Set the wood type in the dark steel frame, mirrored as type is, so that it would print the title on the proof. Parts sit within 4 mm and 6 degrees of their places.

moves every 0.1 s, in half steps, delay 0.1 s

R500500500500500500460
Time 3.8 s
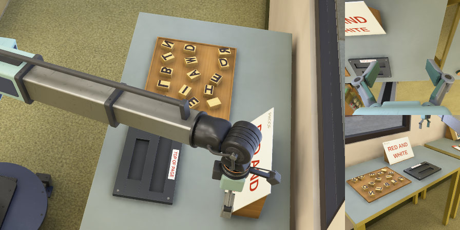C552 R545794418500600500485500401096e523742429

R500502512500496500460
R503506530500488500460
R505512557500480500469
R508516582500472500500
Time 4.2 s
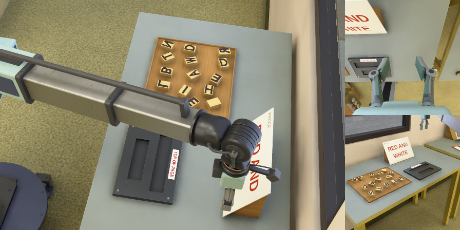C552 R545794422500600500491500400053e523743433

R510522607500468500500
R510524621500464500500
R511526631500464500500
R512526634500464500500
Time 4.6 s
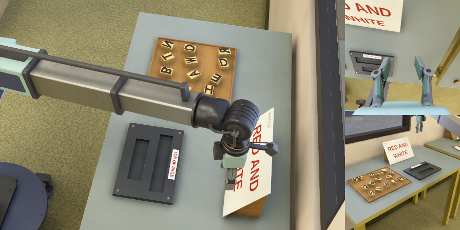C552 R547798438500600500508500400053e524745446

R512528637500464500500
R512530637500464500500
R512530634500466500500
R512530634502466501500
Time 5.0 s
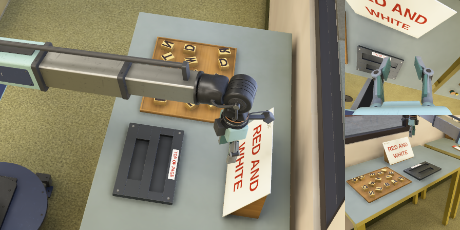C552 R549803465500600499531499405053e526751472

R512530634502464501500
R511530636503464499500
R511530636501464498500
R512530634501466498500
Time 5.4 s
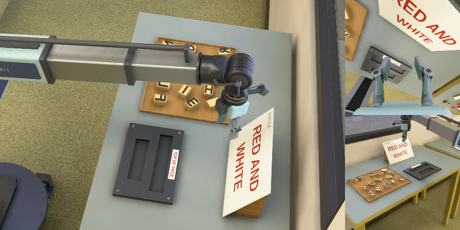C552 R551808485500600500548500413053e527754487

R512532634500464500500
R512532634500464500500
R512532634500464500500
R512532634502466501500
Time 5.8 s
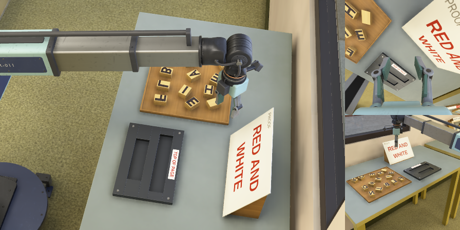C552 R553813508500600499566500425053e528759507

R512534634502466501500
R512534634502464501500
R512534634500464500500
R512534634501464498500
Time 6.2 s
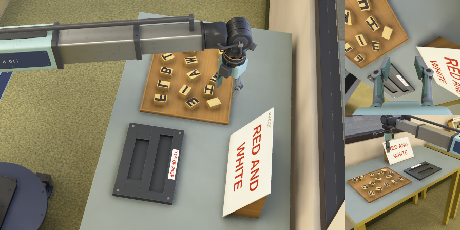C552 R555819531500600500580500440054e530764527

R512538634501464498500
R510540633501464498500
R511540631500466500500
R511538631502466501500
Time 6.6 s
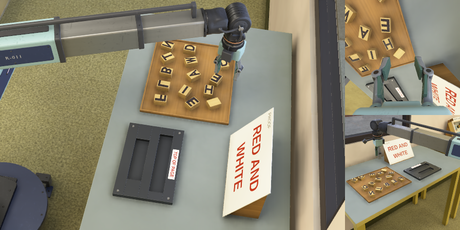C552 R557826554500600500591500459053e532770547

R513540632502466501500
R511544631502464501500
R511546631500464500500
R512546629500464500500
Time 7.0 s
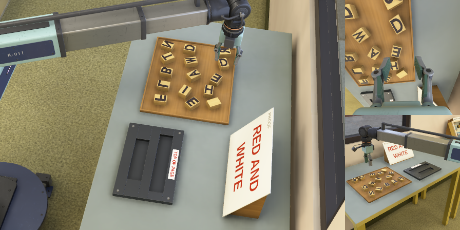C552 R559833576500600500598500478053e535776567

R512546622500464500500
R509544611500464500500
R506536590501468498500
R505530569503472499500
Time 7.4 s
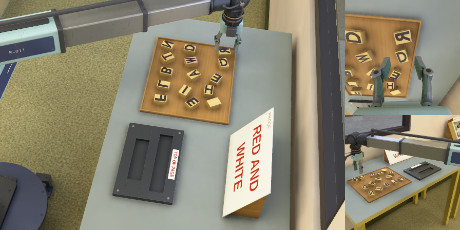C552 R561841599500600499600500502053e538784590

R504520543503480499500
hold
R500502507500496500500
hold
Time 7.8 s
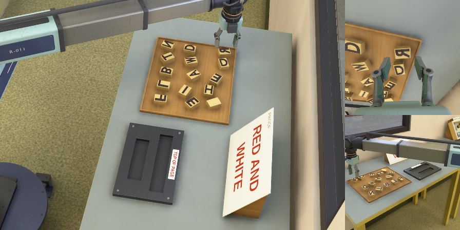C552 R562844604500600500599500511053e539786594

hold
R499524502500496500500
R501546503500494500500
R501554503
R502544501
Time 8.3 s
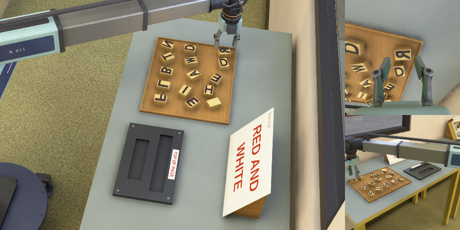C552 R562847604500600500599500512053e539789595

R500526500500498500500
R500516500500498500472
hold
hold
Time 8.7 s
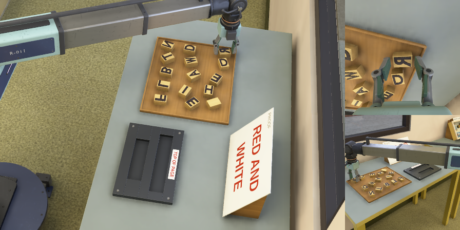C552 R562853605500600500599500514053e539795595

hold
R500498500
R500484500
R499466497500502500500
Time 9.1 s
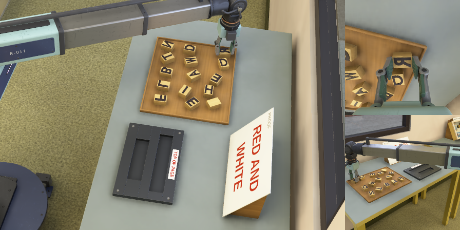C552 R562853605500600500599500514041e539795595

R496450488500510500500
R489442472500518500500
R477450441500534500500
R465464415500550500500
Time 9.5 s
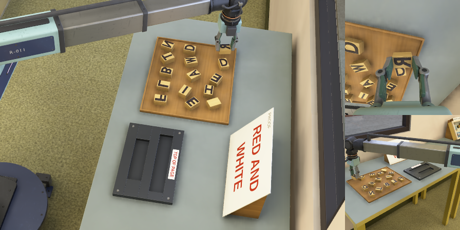C552 R561845602500600500600500508042e538789593

R456478391500566500500
R452490379500578500500
R448498374500584500500
R449500373500586500500
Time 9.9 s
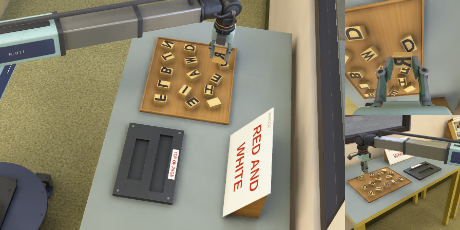C552 R554841584500600500595500469041e531784578

R449500373499588502500
R449500373499588502500
R449500373499588502500
R449500373500588500500
